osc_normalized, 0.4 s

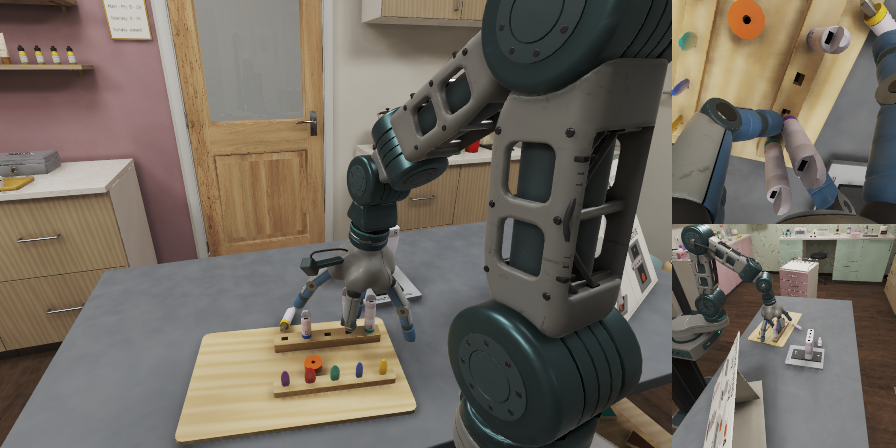R 502 134 921, 12 9 -99, 85 -53 5, 11, tips 0 -14 155, 100 0 155, 0 15 156, -100 0 155. Base. Camera 34 297 1322, 88 -25 -41, -27 -96 0

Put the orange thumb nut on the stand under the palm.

[0.001, -0.003, -0.011, 0.031, -0.008, 0.021, 1.00, 0.000, 0.000, 0.000, 0.000, 0.000, 0.000, 0.000, 0.000, 0.000, 0.000, 0.000, 0.000, 0.000, 0.000, 0.000]
